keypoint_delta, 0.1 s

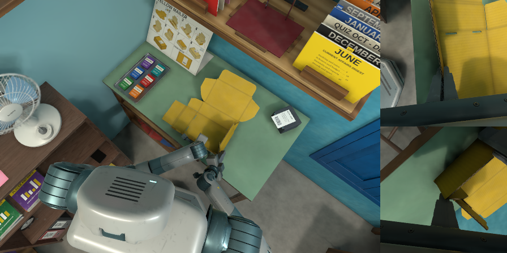R 181 1315 332, 40 62 67, -26 -63 73, 0. L 42 1347 403, 1 91 41, 52 -36 77, 3. Base. Camera 1369, 0 94 35, 100 0 0

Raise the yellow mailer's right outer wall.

R497499501499498503498498502 L503504498492501496496497503 B500500500
